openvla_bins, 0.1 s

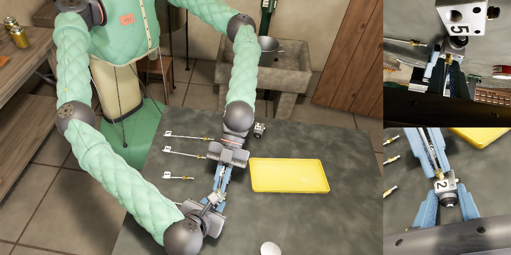R 67 213 844, 41 -16 90, 87 36 -34, 32. L 78 170 843, -26 97 0, 94 25 -25, 10. Camera 786, 0 -69 -73

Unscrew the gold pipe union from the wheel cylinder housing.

128 128 128 128 128 128 2 128 128 128 128 115 115 0
